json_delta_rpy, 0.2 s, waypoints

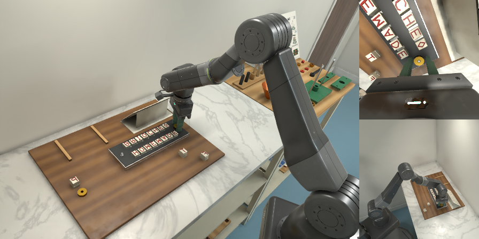R 561 -300 867, 0 1 -100, 64 -76 -1, 36. Base. Camera 353 530 1588, 18 -76 -63, -93 -34 14

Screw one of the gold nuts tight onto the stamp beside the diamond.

{"arm": {"position": {"x": -0.3, "y": 0.0, "z": -0.1}, "rotation": {"roll": 0.0, "pitch": 0.1, "yaw": -0.3}, "grip": 0.37}, "base": {"forward": -0.1, "left": 0.2, "turn_left": 0.0}}
